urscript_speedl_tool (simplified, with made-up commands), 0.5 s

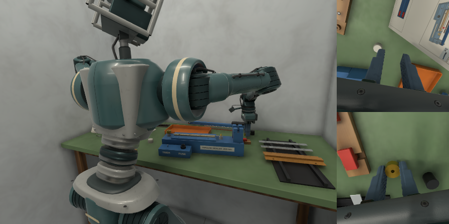R 418 359 904, 0 100 0, 20 0 98, 22. L -171 203 981, -1 100 0, 36 0 93, 28. Base. Camera 391, -1 23 97, 100 6 0

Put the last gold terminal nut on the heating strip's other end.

right: speedl(in_tool([0.129, -0.140, -0.177, 0.01, -0.01, -1.20]), a=5)
right: rq_move(255)
left: speedl(in_tool([0.000, 0.000, 0.000, 0.00, 0.00, 0.00]), a=5)
left: rq_move(191)
set_base([0.000, 0.000, 0.000])
